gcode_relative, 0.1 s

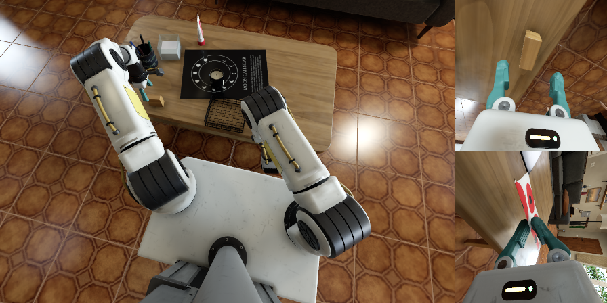R 434 -89 69, 94 0 -34, 34 0 94, 1. L 465 491 106, -1 0 -100, -98 -18 1, 68. Camera -3 15 847, 35 9 -93, 24 -97 0

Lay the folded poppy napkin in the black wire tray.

T1 G91 G1 X0.9 Y4.3 Z1.1 A0.0 B0.0 C0.0 S0.0
